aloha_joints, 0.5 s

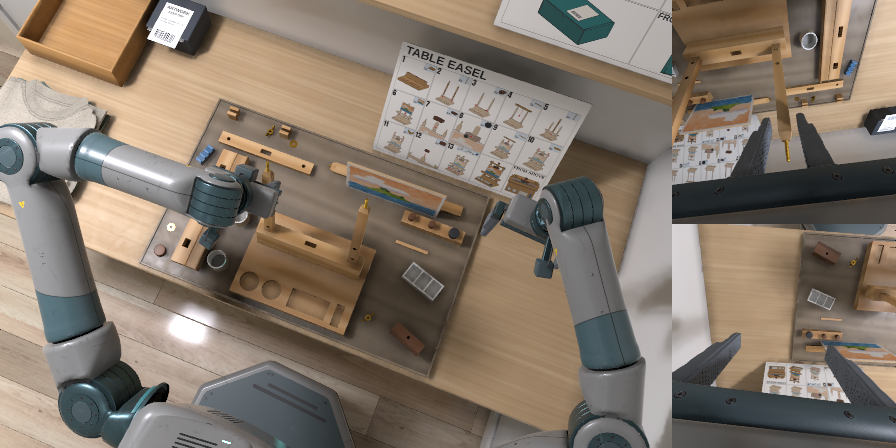R joints 124 42 -101 82 -69 104 -139, 636 -317 350, 4 0 -100, 1 100 0, 128. L joints 118 40 -86 124 93 -95 -92, 549 170 315, 47 3 -88, -7 100 0, 38. Torso joints 613. Camera 235 -135 1455, 25 12 -96, 43 -90 0
[2.068, 0.706, -1.502, 2.171, 1.615, -1.663, -1.614, 0.30, 2.157, 0.732, -1.761, 1.428, -1.200, 1.808, -2.432, 1.00, 0.613]

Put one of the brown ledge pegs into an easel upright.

[2.130, 0.910, -1.436, 2.311, 1.727, -1.715, -1.667, 0.30, 2.033, 0.742, -1.834, 1.806, -1.504, 1.446, -2.014, 0.55, 0.613]
